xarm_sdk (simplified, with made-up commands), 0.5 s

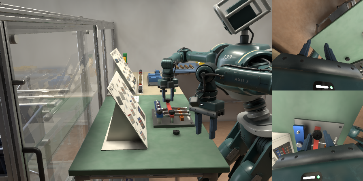R 363 -213 79, 0 0 -100, -95 -32 0, 39. L 298 403 134, 0 0 -100, 63 -78 0, 46. Base. Camera 505 1224 493, 3 -97 -24, -100 -2 -4
right.set_servo_cartesian([362.9, -213.0, 79.2, -179.9, 0.0, -71.3])
right.set_gripper_position(298)
left.set_servo_cartesian([297.7, 402.6, 133.9, 180.0, 0.0, 39.0])
left.set_gripper_position(352)
base.move(0.0, 0.0, 0.0)

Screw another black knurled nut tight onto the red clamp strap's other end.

right.set_servo_cartesian([362.7, -213.1, 79.0, -180.3, -0.2, -3.3])
left.set_servo_cartesian([297.6, 402.3, 134.2, 180.0, 0.0, 39.0])
base.move(0.0, -0.1, 0.0)
